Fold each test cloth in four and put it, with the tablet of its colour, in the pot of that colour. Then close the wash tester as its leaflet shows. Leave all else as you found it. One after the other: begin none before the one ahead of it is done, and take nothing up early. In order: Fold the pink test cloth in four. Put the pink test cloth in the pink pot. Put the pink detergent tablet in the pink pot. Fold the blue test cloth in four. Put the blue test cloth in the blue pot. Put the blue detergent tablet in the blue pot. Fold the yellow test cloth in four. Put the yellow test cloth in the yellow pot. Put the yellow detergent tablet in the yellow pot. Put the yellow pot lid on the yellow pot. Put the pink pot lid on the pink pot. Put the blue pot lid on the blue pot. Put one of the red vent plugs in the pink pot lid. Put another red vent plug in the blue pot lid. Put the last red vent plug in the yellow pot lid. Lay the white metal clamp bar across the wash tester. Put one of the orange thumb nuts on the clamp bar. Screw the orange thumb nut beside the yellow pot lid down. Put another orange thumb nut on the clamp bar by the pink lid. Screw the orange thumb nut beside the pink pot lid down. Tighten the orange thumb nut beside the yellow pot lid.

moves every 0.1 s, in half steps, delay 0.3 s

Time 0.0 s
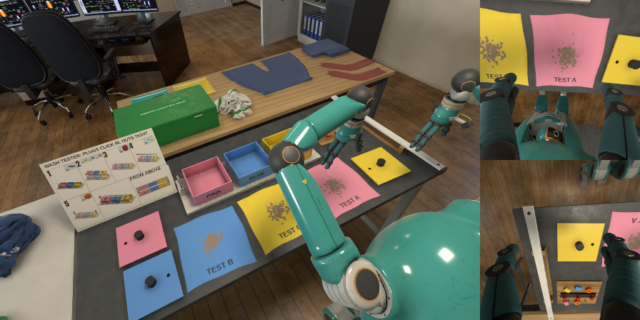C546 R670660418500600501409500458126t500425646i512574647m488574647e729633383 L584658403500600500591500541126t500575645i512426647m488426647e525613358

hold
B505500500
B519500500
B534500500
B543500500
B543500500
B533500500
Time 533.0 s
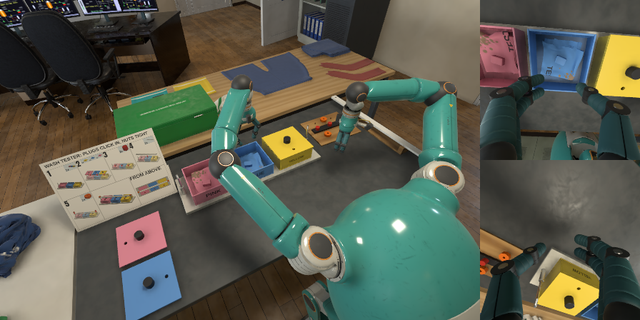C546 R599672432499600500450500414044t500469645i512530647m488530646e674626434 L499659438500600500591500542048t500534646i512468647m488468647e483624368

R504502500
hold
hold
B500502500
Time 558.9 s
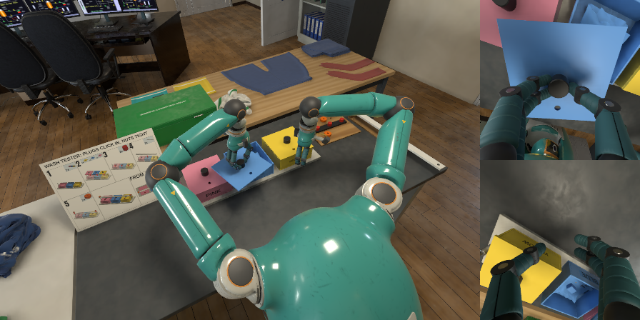C546 R554674419500600500453500412044t500469645i512530647m488530646e628626420 L494666415500600499579500562022t500520645i512480647m488481646e445624365

L507518562502522500500
L502530544502514500500
L499542528502506500500
L497538514
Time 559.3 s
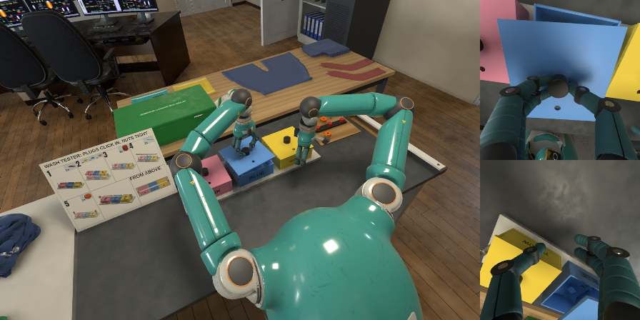C546 R555674419500600500453500412044t500469645i512530647m488530646e629626420 L498668433500600499589500546022t500520645i512480647m488481646e458628374

L498526508
L500512504
hold
hold
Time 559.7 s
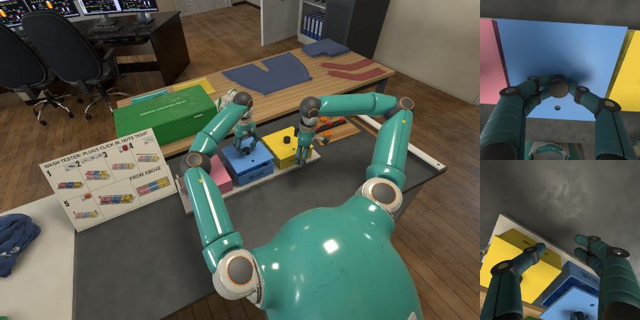C546 R554674419500600500453500412044t500469645i512530647m488530646e629626420 L498676438500600500591500542022t500520645i512480647m488481646e460632376

L502504500502502504500
L504510500502502506500
L504512500502502506500
L502512500e500498498
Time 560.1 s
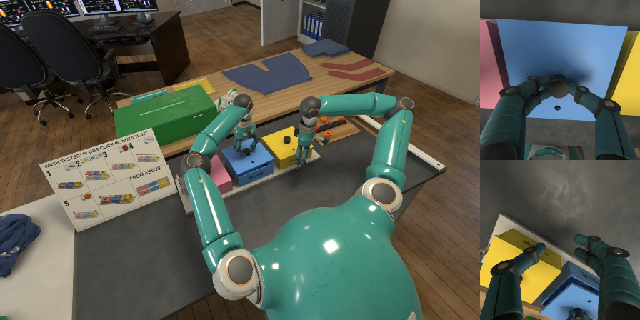C546 R554674419500600500453500412044t500469645i512530647m488530646e629626420 L498677439500600500591500542022t500520645i512480647m488481646e460632376

L500512500e498498498
L500510500
L500508500
L500508500
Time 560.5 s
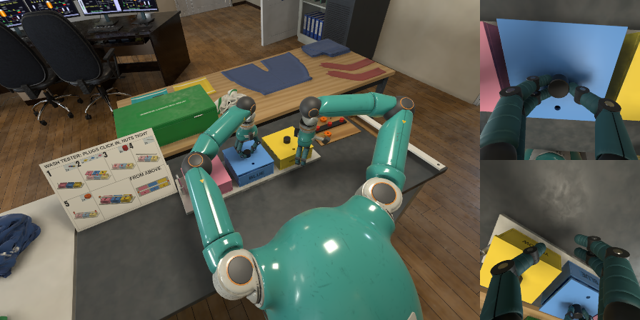C546 R555674419500600500453500412044t500469645i512530647m488530646e629626420 L499681439496600501591503541022t500520645i512480647m488481646e460632376

L500506500
L500506498
hold
hold
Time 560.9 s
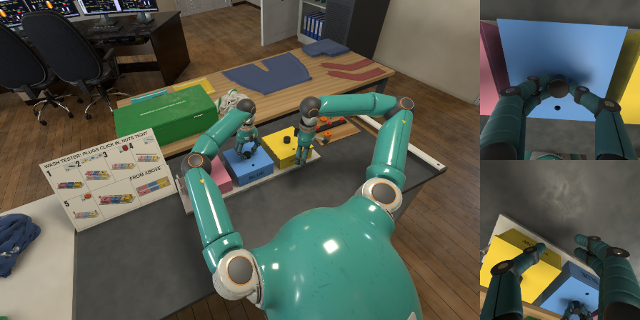C546 R555674419500600500453500412044t500469645i512530647m488530646e629626420 L498682439496600501591503541022t500520645i512480647m488481646e460633376

hold
L500504500t500490497i500510497m500508498
L500500500t500499500i500501500m500501500
Lt500501500i500499500m500499500
L500498500t500502500i500497500m500497500
L500488500500500498500t500503500i500497500m500496500
L500474500t500508500i500492500m500492500
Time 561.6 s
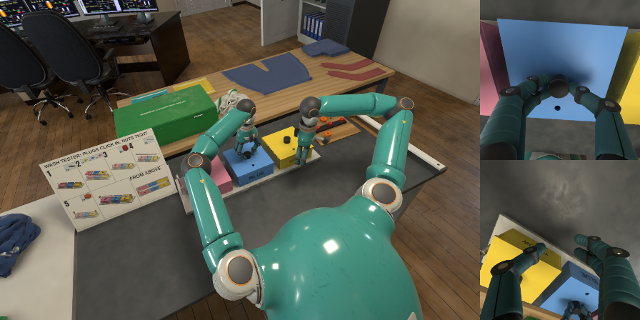C546 R555674419500600500453500412044t500469645i512530647m488530646e629626420 L498682439496600501591503541025t500521646i512478648m488480647e460633376

L498456498498498496500t500508500i500493499m500492500
R502500500 L498444496498494496500t500502500i500499499m500498500
R508498504500502500500 L496456492498484496500t500503500i500498499m500497500
R516496509 L493476484498474498500t500503500i500498500m500497500
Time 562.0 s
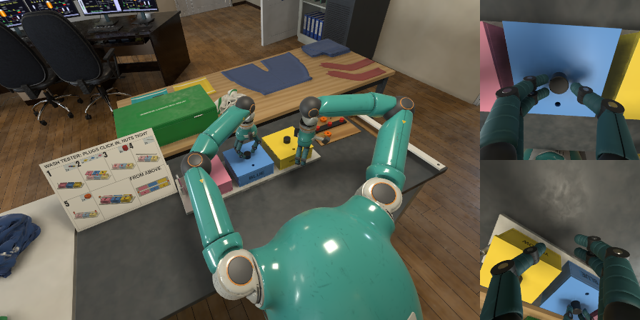C546 R554674419500600500453500412044t500469645i512530647m488530646e629626420 L498677439498600501591501542039t500528646i512472647m488473647e460631376

R529494517500506500500 L485486473500470500500
R541490528500508500500t500501500i500499500m500499500 L478488465500468500500i500498500
R550488536500510500500 L472490455500466500500
R556490541500512500500 L466492448500466500500t500501500i500498500m500499500
